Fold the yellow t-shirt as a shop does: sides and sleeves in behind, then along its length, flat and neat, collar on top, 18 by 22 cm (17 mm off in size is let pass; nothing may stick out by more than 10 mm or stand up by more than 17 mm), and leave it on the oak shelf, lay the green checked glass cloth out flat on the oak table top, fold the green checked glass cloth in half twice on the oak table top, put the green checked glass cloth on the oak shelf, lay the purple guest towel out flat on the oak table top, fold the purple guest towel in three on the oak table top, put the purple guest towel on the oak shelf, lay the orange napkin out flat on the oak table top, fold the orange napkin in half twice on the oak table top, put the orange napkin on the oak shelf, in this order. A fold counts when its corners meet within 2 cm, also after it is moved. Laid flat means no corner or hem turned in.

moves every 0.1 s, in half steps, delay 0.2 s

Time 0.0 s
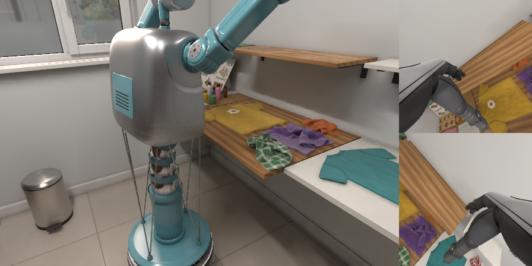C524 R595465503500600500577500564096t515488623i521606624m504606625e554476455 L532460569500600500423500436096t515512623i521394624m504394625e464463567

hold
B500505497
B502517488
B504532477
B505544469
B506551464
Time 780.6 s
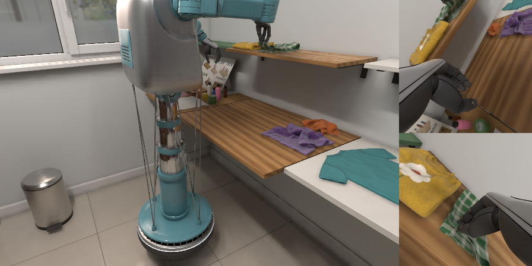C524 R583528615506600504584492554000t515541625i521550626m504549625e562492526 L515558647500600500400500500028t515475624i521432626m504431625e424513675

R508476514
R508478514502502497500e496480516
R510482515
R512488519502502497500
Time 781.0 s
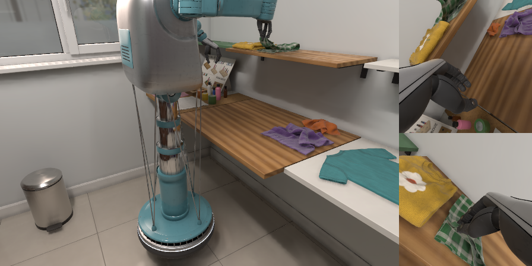C524 R585523618508600505584491553000t515541625i521550626m504549625e561489529 L515558647500600500400500500028t515475624i521432626m504431625e424513675

R517494519502504497500
R515500518503504495500
R513506514503504495500
R506514506502504497500
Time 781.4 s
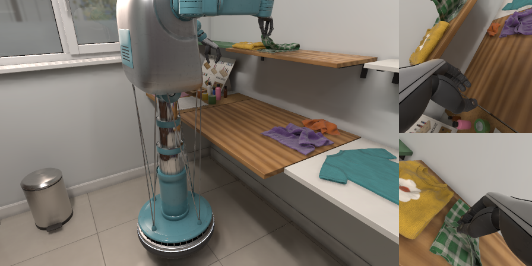C524 R588521622511599506585488551000t515541625i521550626m504549625e560486532 L515558647500600500400500500028t515475624i521432626m504431625e424513675

R500522500502504497500
R495526497502504497500
R493528496
R491528492501502498500
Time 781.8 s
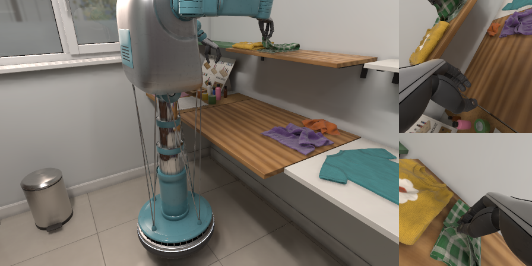C524 R589524623514599507586484548000t515541625i521550626m504549625e559488534 L515558647500600500400500500028t515475624i521432626m504431625e424513675

R491526492502504497500
R489526491502504497500
R487526490502502497500
R487522490502502497500
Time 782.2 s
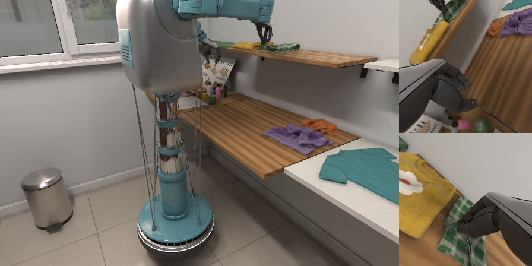C524 R587530621516598508587482546000t515541625i521550626m504549625e559492533 L515558647500600500400500500028t515475624i521432626m504431625e424513675

R487518490
R491514492501502498500
hold
R498504499
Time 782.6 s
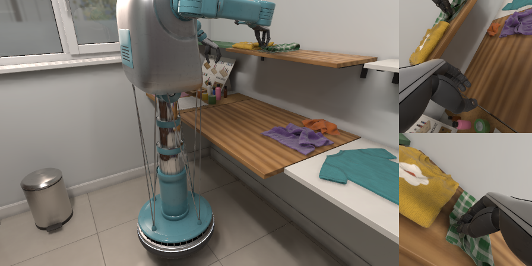C524 R584534619518598509587480544000t515541625i521550626m504549625e560495530 L515558647500600500400500500028t515475624i521432626m504431625e424513675

hold
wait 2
R501500498500498500500
hold
R505500496500496500500
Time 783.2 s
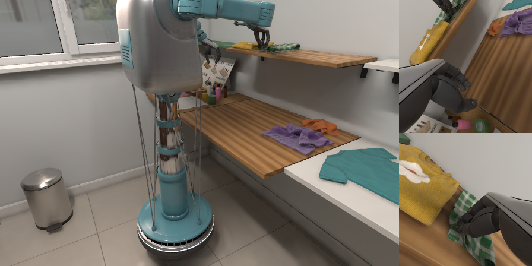C524 R584535619518598509587479544000t515541625i521550626m504549625e560496530 L515558647500600500400500500028t515475624i521432626m504431625e424513675

R504500493500492500500e507492488
R506498490500490500500
R507498488500490500500
R507498488500490500500
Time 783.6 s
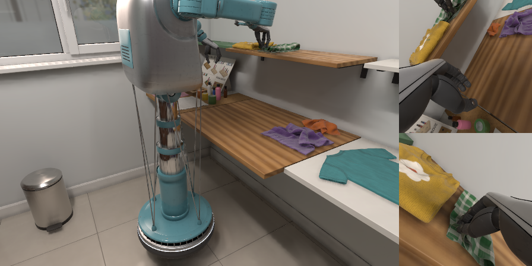C524 R585535618518598510585479548000t515541625i521550626m504549625e561495528 L515558647500600500400500500028t515475624i521432626m504431625e424513675

R506500490500490500500
R505498491500490500500
R507500492500492500500
R506500494500494500500
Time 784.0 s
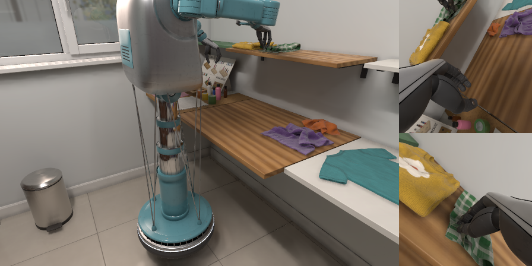C524 R586535616517598511582479554000t515541625i521550626m504549625e563495524 L515558647500600500400500500028t515475624i521432626m504431625e424513675

R502500497500496500500
hold
hold
hold
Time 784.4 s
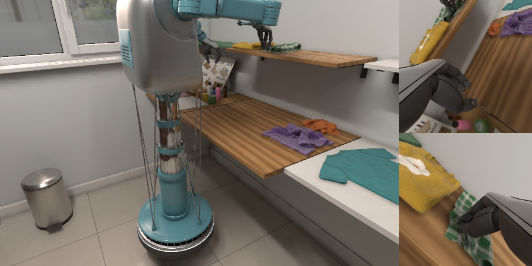C524 R587534614517598512579479557000t514541625i521550626m504549625e563495521 L515558647500600500400500500028t515475624i521432626m504431625e424513675

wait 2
R500498500
R503494499
R504488500500498500500
R507484499499498502500
R507480499499498502500
R508476498499498502500
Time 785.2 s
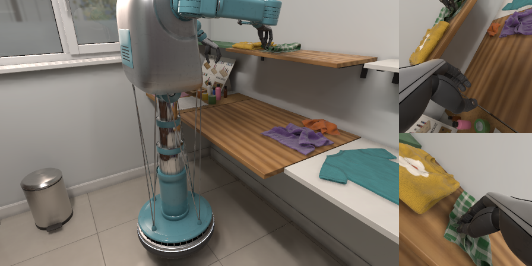C524 R587533614517598512579479558000t514541625i521550626m504549625e564494521 L515558647500600500400500500028t515475624i521432626m504431625e424513675

R510476499498496503500
R510476499498496503500
R512476500499496502500
R513476498499496502500
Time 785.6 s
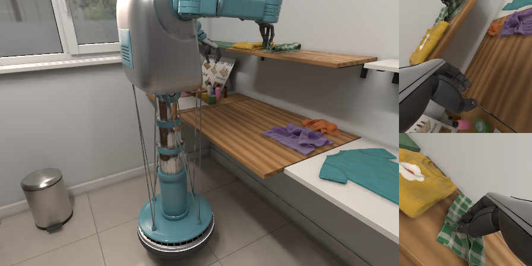C524 R589529614515598511578482559000t514541625i521550626m504549625e564492521 L515558647500600500400500500028t515475624i521432626m504431625e424513675

R515478497498494503500
R515478497498492503500
R515482497499492502500
R513486498497494501500
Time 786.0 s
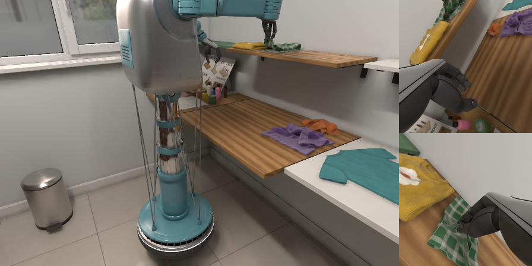C524 R591524614512599510577484562000t514541625i521550626m504549625e564489520 L515558647500600500400500500028t515475624i521432626m504431625e424513675

R508490498
R504494500
hold
hold
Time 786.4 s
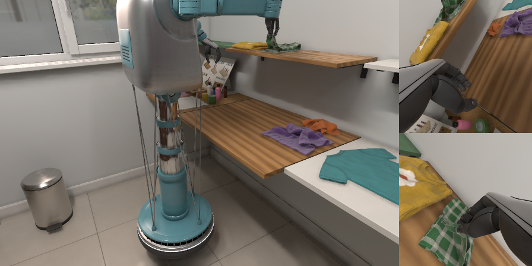C524 R594520613511599509574486566000t514541625i521550626m504549625e564487520 L516558647500600500400500500028t515475624i521432626m504431625e424513675

R500498500500498500500
hold
R500500500
hold
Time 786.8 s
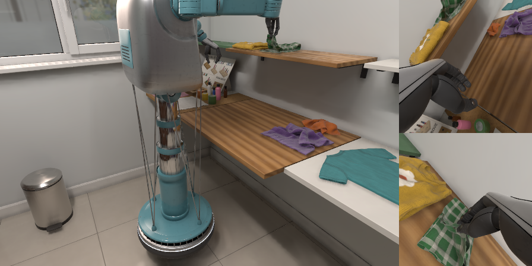C524 R594520613511599509574486566000t514541625i521550626m504549625e564487520 L515558647500600500400500500028t515475624i521432626m504431625e424513675

hold
R502498501
R505496503
R509490508
R515486511503502499500
R518482513
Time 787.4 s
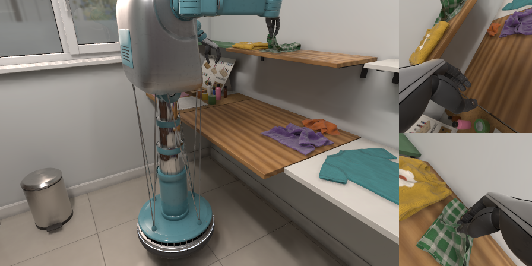C524 R595520614511599509574486566000t514541625i521550626m504549625e564487521 L515558647500600500400500500028t515475624i521432626m504431625e424513675

R522480515e494482515
R521478516501500498500
R522478517
R522480517502502497500
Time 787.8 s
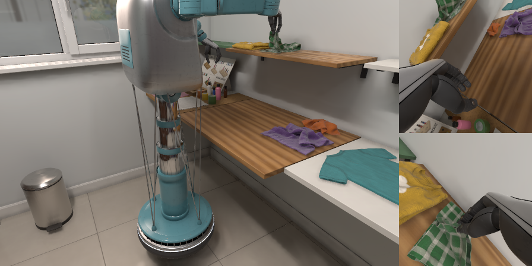C524 R599516616511599510574485565000t514541625i521550626m504549625e563484524 L516558647500600500400500500028t515475624i521432626m504431625e424513675

R523480516
R521480516502500497500
R522482517504500498500
R522484517505502496500
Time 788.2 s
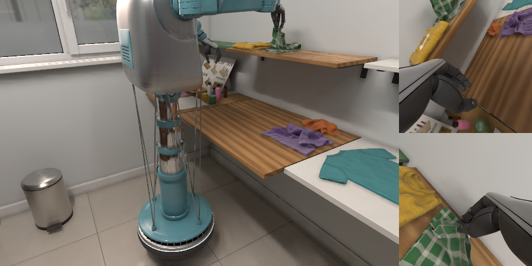C524 R603512620513599511574483565000t514541625i521550626m504549625e561482529 L515558647500600500400500500028t515475624i521432626m504431625e424513675

R524486518506502494500
R524486518507502492500
R524488518505502491500
R522488517504500493500
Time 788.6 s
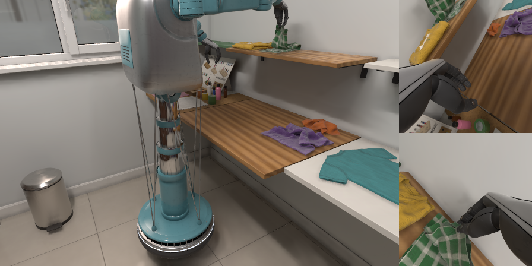C524 R608508624516598514575479563000t514541625i521550625m504549625e559480534 L515558647500600500400500500028t515475624i521432626m504431625e424513675

R519490515506500494500
R513494510
R509498505
R503498502501500498500
